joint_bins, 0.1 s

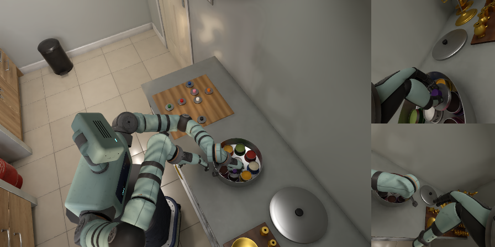R joints 144 46 -88 109 -110 97 -117, 404 21 367, 0 0 -100, 100 0 0, 81, tips 13 -10 103, 18 89 104, 3 90 105. L joints 61 34 -37 99 69 -116 94, 580 117 112, 0 0 -100, -100 -7 0, 14, tips 13 -25 104, 18 -51 105, 3 -52 105. Torso joints 229. Base. Camera 489 -365 1232, -12 55 -82, 99 8 -9

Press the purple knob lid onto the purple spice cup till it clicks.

128 128 128 128 128 128 128 255 128 128 128 128 128 128 128 128 128 125 128 127 128 124 132 126 0 128 128 128 128 128 128 128 128 128 128 128 128 128
